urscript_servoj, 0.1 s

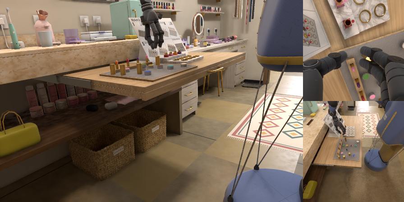R joints 120 26 -118 109 -68 31 23, 674 -77 926, -19 2 -98, -82 54 17, 26, tips 0 -25 177, 15 24 178, -15 24 178. Torso joints 567. Base. Camera 164 985 987, 44 -84 -31, -89 -44 -7
servoj([2.0889, 0.4466, -2.0631, 1.9008, -1.1934, 0.5407, 0.4058])
rq_move(211)
set_thumb([0.000, -0.025, 0.177])
set_index([0.015, 0.024, 0.178])
set_middle([-0.015, 0.024, 0.178])
set_torso([0.567])
set_base([0.000, 0.000, 0.0000])

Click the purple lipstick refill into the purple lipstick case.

servoj([2.0775, 0.3720, -2.0468, 1.8451, -1.1595, 0.5405, 0.3900])
rq_move(212)
set_index([0.015, 0.023, 0.178])
set_base([0.000, 0.000, -0.0005])
